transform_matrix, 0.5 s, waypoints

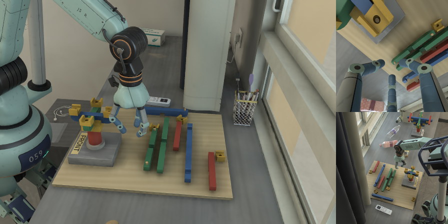R 433 21 953, 0 0 -100, 80 60 1, 38, tips 0 -27 146, 23 13 147, -23 14 147. Base. Camera 801 -591 1466, -33 77 -54, 91 41 3
matrix: -0.603 0.798 0.005 0.433 0.798 0.603 0.004 0.021 0.000 0.006 -1.000 0.953; gripper: 0.038; thumb: 0.000 -0.027 0.146; index: 0.023 0.013 0.147; middle: -0.023 0.014 0.147
base: 0.000 0.000 0.000

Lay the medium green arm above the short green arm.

matrix: -0.326 0.945 0.003 0.482 0.945 0.326 0.002 0.027 0.001 0.004 -1.000 0.865; middle: -0.023 0.014 0.146
